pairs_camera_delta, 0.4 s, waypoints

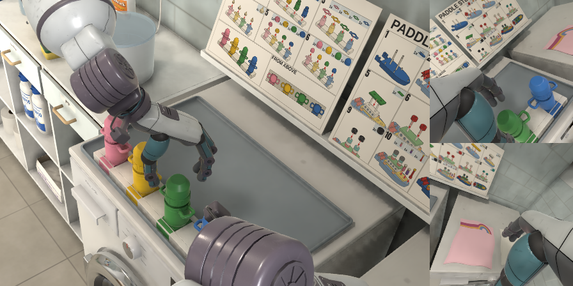R 122 245 654, -6 75 66, 96 -13 23, 119, tips 21 -14 152, 30 130 154, 6 130 154. L -71 59 1059, -4 76 65, -94 19 -28, 70, tips 21 -13 153, 34 -103 154, 9 -103 155. Camera 912, 6 -75 -66

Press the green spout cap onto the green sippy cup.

R: position x=-1 y=+1 z=+0 index index_x=+0 index_y=+0 index_z=+0 middle middle_x=+0 middle_y=+0 middle_z=+0 | L: position x=-38 y=-32 z=-74 rotation rx=+0.9 ry=-0.3 rz=+0.3 grip=+1 thumb thumb_x=+0 thumb_y=+0 thumb_z=+0 index index_x=+0 index_y=+0 index_z=+0 middle middle_x=+0 middle_y=+0 middle_z=+0
